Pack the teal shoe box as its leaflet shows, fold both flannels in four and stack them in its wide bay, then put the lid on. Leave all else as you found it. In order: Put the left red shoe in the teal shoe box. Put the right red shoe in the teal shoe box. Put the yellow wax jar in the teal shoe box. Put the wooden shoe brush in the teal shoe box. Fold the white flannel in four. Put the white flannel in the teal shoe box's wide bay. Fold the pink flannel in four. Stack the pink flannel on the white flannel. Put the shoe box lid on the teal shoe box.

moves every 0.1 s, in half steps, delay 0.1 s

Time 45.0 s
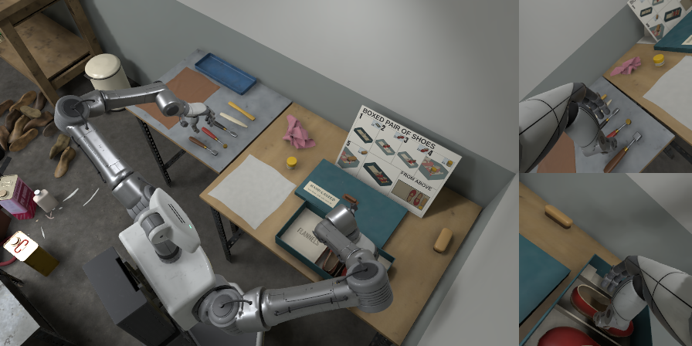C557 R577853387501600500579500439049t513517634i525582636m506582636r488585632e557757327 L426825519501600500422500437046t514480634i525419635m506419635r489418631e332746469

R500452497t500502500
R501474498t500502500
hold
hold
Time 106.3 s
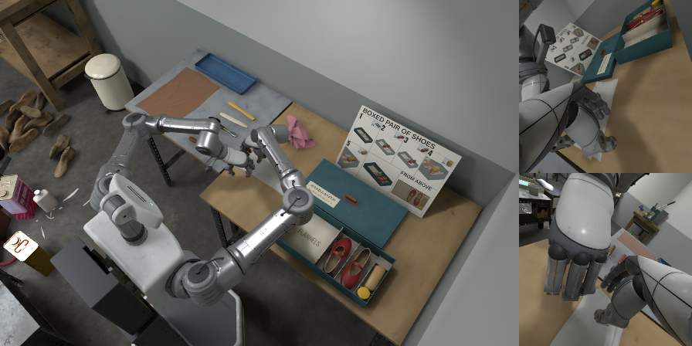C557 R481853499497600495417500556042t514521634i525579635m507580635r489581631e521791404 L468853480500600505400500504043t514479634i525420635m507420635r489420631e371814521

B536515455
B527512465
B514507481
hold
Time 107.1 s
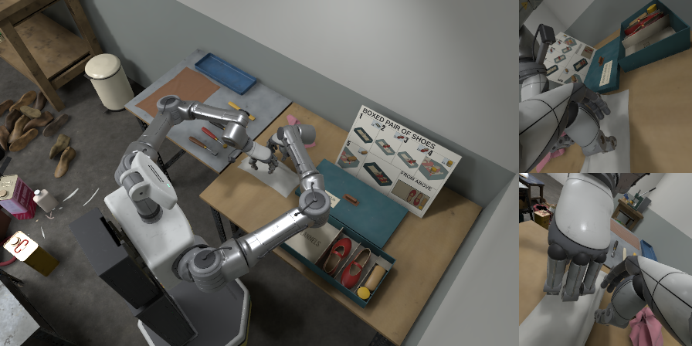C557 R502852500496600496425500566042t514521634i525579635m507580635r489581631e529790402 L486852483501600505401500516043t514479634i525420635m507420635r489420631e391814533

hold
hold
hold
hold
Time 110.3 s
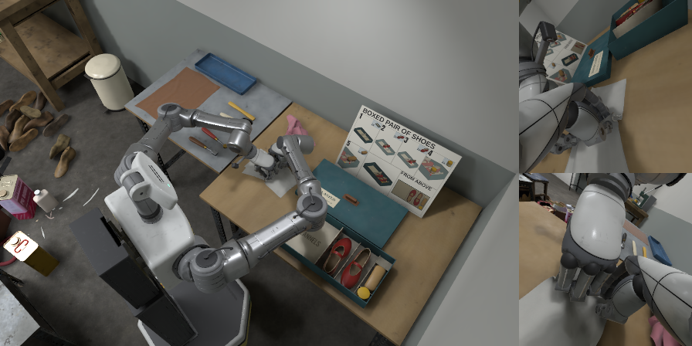C557 R501869501497600496423500564018t515531634i525565636m507566635r489563631e528800403 L489870486502600505403501523000t519452629i524436634m506435634r489436632e389823531

Rt501504500i500494500m500495500r500495500 Lt501484493r500502499
Rt501504500i500494499m500496500r500495500 Lt501484493i498515495
Rt501505500i500494499m500496500r500495500 Lt501483493r500502499
Rt501505500i500494499m500496500r500495500 Lt501483493r500502500
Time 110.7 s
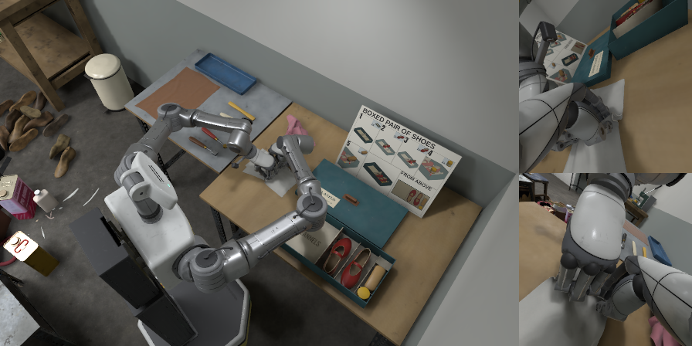C557 R501869501497600496423500564007t516536634i525558635m507559635r489556631e528800403 L489870486502600505403501523000t519452630i524436634m507436634r489438631e389823531

Rt501505500i500495500m500496501 Lt501482492i499515494m500508497
Rt501506500i500495499m500496500 Lt501482492i499516494m499509497r500503500
Rt500502500m500495500 Lt501482492
Rt501508498i499496498m499498499 Lt501482492
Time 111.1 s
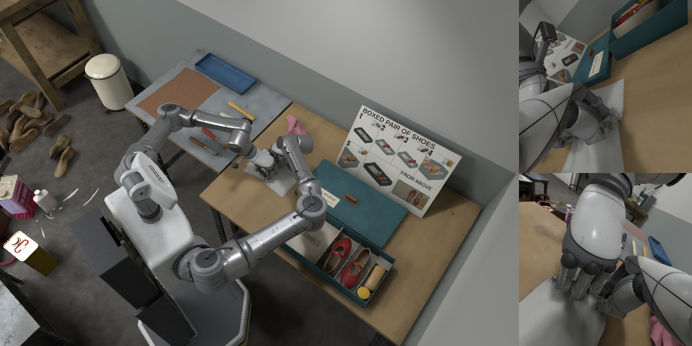C557 R501869501497600496423500564001t516538635i526554636m507556635r489552631e528800403 L489870486502600505403501523000t518452630i525436635m506436635r489438632e389823531

Rt502520493i497489496m499495497 Lt501481491m500510496r500503499
Rt504531487i495484493m499492496 Lt501481491i497516494
Rt504534485i494481492m499491496 Lt501481491
Rt504533485 Lt501481491i498517494
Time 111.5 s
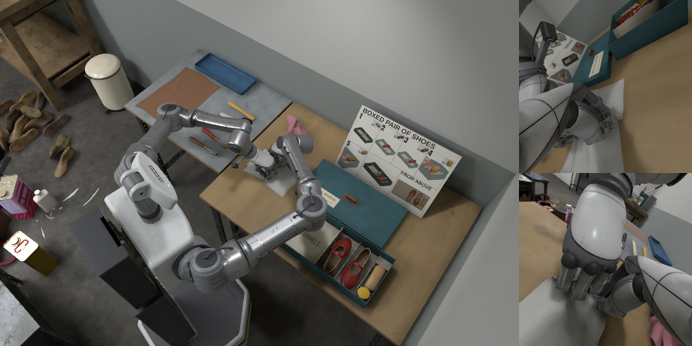C557 R501869501497600496423500564000t517540635i527553635m506555635r489551631e528800403 L489870486502600505403501523000t518452631i524436635m506436635r489439632e389823531

Rt504533485m499490495 Lt501480491
Rt504534485 Lt502480491i498517493
Rt504533485 Lt502480491m500510496r500503499
Rt504533485 Lt502479491
Rt504533485 Lt502479490i498517493
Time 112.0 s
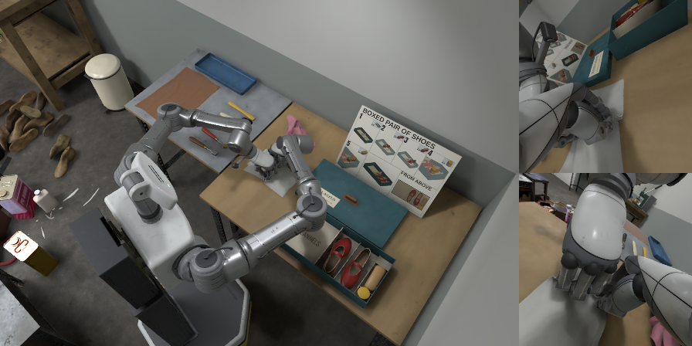C557 R501869501497600496423500564000t517540635i526552635m505554635r489551631e528800403 L489869486502600505403501523000t518452631i525437635m507437636r489439632e389823531

Rt504533485 Lt502479490r500504499
Rt504533485 Lt502479490
Rt504533485 Lt502479490
Rt504533485 Lt502479490
Rt504533485 Lt502479490
R501500498t504533485 L500502497t502479490
R501482498t504533485 L500482497t502479490
R500460497t504533485 L498458496t502479490
R501440496t504533485 L497438498t502479490i497518493
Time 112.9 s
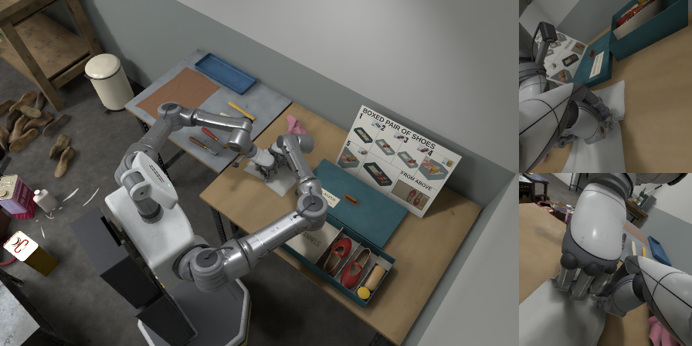C557 R501866501497600496423500564000t517540635i526552635m505554635r489551631e528799403 L489866486501600505403500523000t518452631i525436635m507437636r488440632e390820532

R501426496t504533485e502462504 L498428496t502479490m499510495
R501412496t504533485e502452501 L498416496t502479490e515462506
R501402496t504533485e502448501 L499404494t502479490e512480504
R502398491t504533485e502448494 L498398489t502479490i498519492e524452505
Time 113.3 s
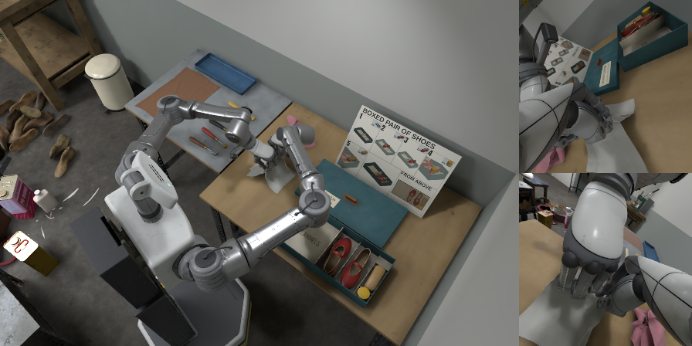C557 R501851500497600496423500564000t517540635i526552635m505554635r489551631e529791402 L489851486502600505403500523000t518452631i524436636m506438635r488440632e391814533

R502402477t504533485e508450486 L501406476t502479490
R501430441t504533485e524466451 L501434441t502479490
R502460410t504533485e537478420 L502464410500502500500t502479490
R505490392t504533485e538486409 L503492392t502479490
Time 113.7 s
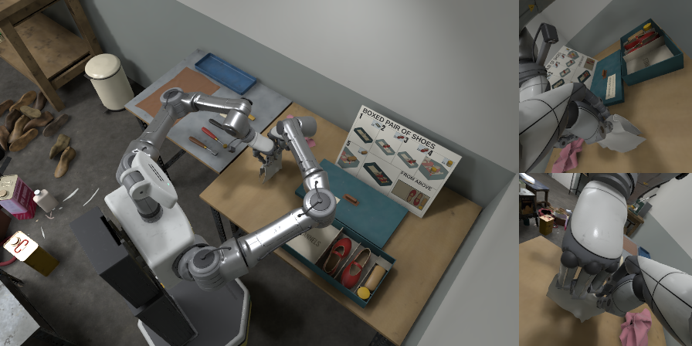C557 R501834490497600497423500564000t517540635i526552635m505554635r489551631e535779391 L489834475502600505403500524000t518452631i524436636m506437635r489440632e401804533

R505506389499498502500t504533485e533494405 L502508390500502500500t502479490
R503512392t504533485e528502406 L501514394t502479490
R502512397t504533485e522504407 L501512398500502500500t502479490
R501512398t504533485e516500412 L500512400t502479490
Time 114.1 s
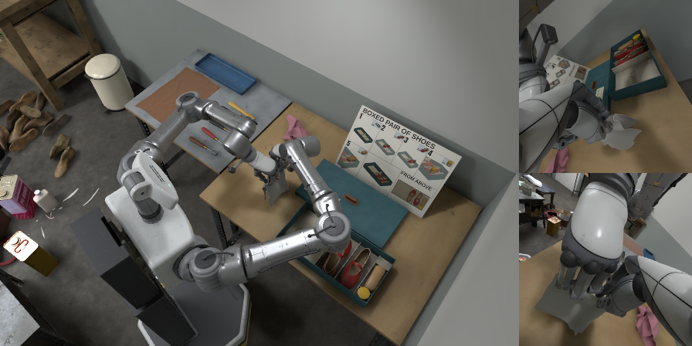C557 R502836470497600497423500564000t517540635i526552635m505554635r489551631e540778375 L491836455502600505403500525000t518452631i524436636m506437635r489440632e414804528

R500510406t504533485 L499512407500502500500t502479490
R500508426t504533485 L499508427500502500500t502479490
R500504450t504533485 L500504450t502479490
R498500476t504533485 L498502476t502479490
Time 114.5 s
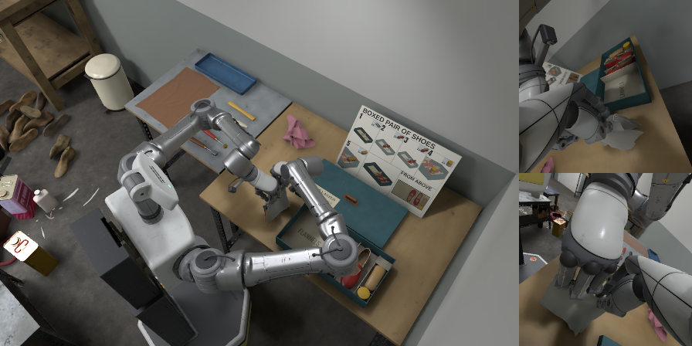C557 R503839451497600497423500563000t517540635i526552635m505554635r489551631e543778354 L491838436501600506403500526000t518452631i524436636m506437635r489441632e431805518

R498498493t504533485 Lt502479490
Rt504533485 Lt502479490
Rt504533485 Lt502479490
Rt504533485 Lt502479490
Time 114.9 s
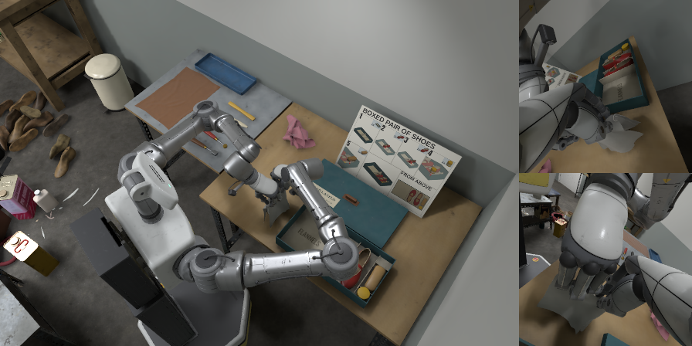C557 R503839450497600496423500563000t517540635i526552635m505554635r489551631e543778354 L491839436501600505403500526000t518452631i524436636m506437635r489441632e432805517

R498498499t504533485 Lt502479490
Rt504533485 Lt502479490
Rt504533485 Lt502479490
Rt504533485 Lt502479490
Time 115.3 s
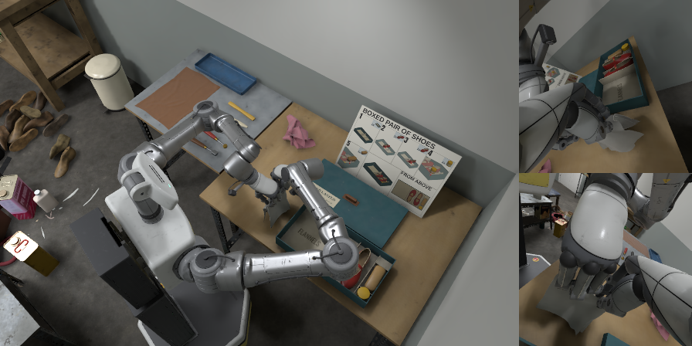C557 R503839450497600496423500563000t517540635i526552635m505554635r489551631e543778354 L491838435501600505403500526000t518452631i524436636m506437635r489441632e432805517

R505508494t504533485 L502506494498500499500t502479490
R520526480t504533485 L517526480498500496500t502479490
R537536467t504533485 L534538468499500494500t502479490
R549538457t504533485 L548538456499500494500t502479490
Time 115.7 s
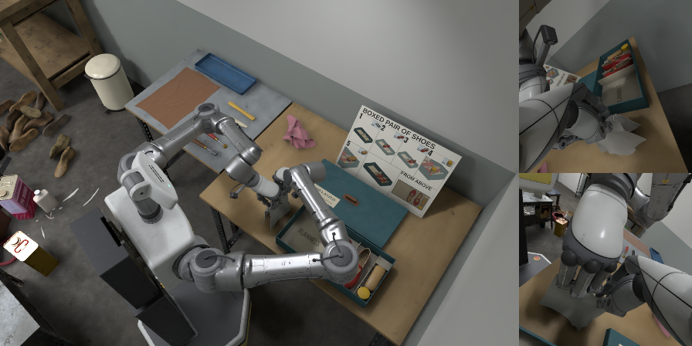C557 R506842448497600496423500563000t517540635i526552635m505554635r489551631e543779352 L494842433503600505404502526000t518452631i524436636m506437635r489441632e433807516

R556528452t504533485e498512459 L554528451498500493500t502479490
R559516447t504533485e496502455 L558516446t502479490
R559510447t504533485 L558510446499500494500t502479490
R558514449t504533485 L557514447499500494500t502479490e538516449
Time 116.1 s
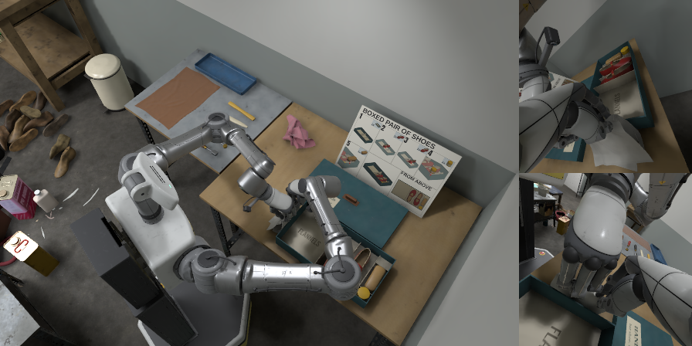C557 R521848436497600497423499563000t517541635i526552635m505554635r489551631e543782339 L509848421506600504404505526000t518452631i524436636m506437635r489441632e444811504

R553524452t504533485 L553524452498500493500t502479490e530526453
R551532455t504533485 L551532455497500490500t502479490e522532457
R547536460t504533485 L545536459498502489500t502479490
R544538461t504533485 L541538461497502488500t502479490
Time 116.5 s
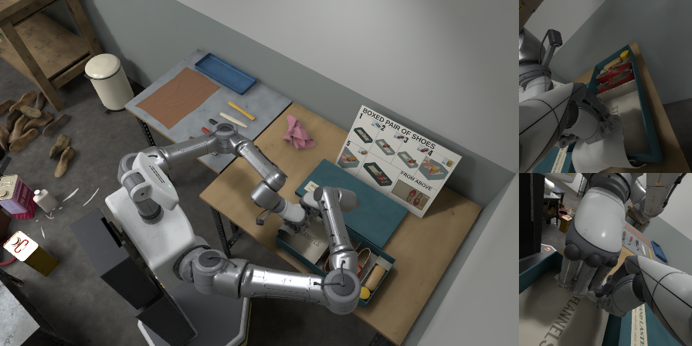C557 R533855426496600497423499563000t517541635i526552635m505554635r489551631e542785331 L520855412511599503404510527000t518452631i524436636m506437635r489441632e450817494

R541532461t504533485 L540532460497500490500t502479490e522498467
R544518461t504533485 L543518459498500493500t502479490e529482461
R544510461t504533485 L543510459t502479490
R538512466t504533485 L538514466t502479490
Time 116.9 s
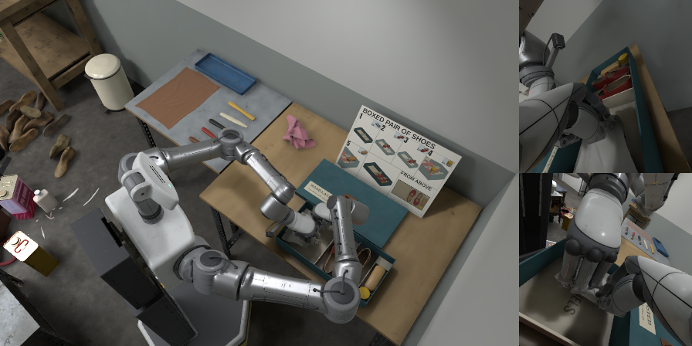C557 R542860419496600496423499563000t517541635i526552635m505554635r489551631e541787327 L529860404515599502405514527000t518452631i524436636m506437635r489441632e454816489

R524522478t504533485 L525520476t502479490
R508530493t504533485 L509528492t502479490
R498526503t504533485 L497526500t502479490
R495512504t504533485 L495514504t502479490
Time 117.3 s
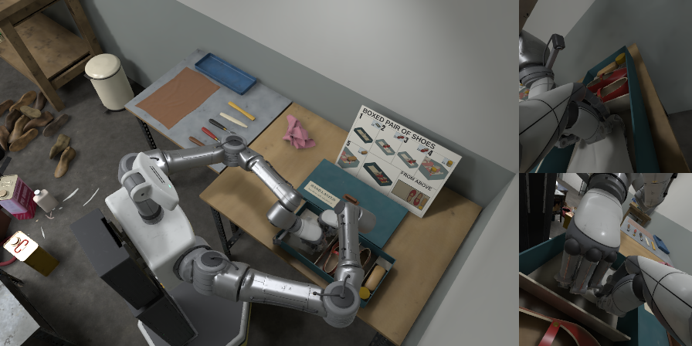C557 R546865415496600496423500563000t517541635i526552635m505554635r489551631e541790326 L534865400515599501405514527000t518452631i524436636m506437635r489441632e457817482

R494502501t504533485 L494502501t502479490
Rt504533485 Lt502479490
Rt504533485 Lt502479490
Rt504533485 Lt502479490
